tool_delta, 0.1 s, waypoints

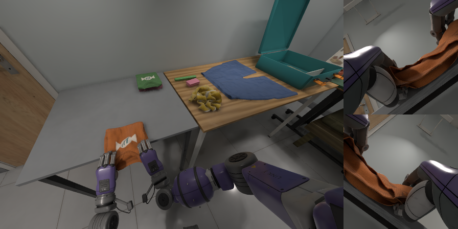R -135 499 257, -40 35 85, -25 -93 27, 8, tips 16 40 121, 21 62 124, 4 64 124, -13 62 122. L -255 502 210, -24 35 91, -2 93 -36, 6, tips 17 -43 120, 21 -64 125, 4 -64 124, -12 -62 122. Base. Head -11 47. Camera 1283, 0 73 68, 100 0 0

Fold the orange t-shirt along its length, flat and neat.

R500501500500500500497t500502499i499497500m500499500r500499500 L500499500499500500494t500497499i500509497m500504499r500502500 B500500500 E501500
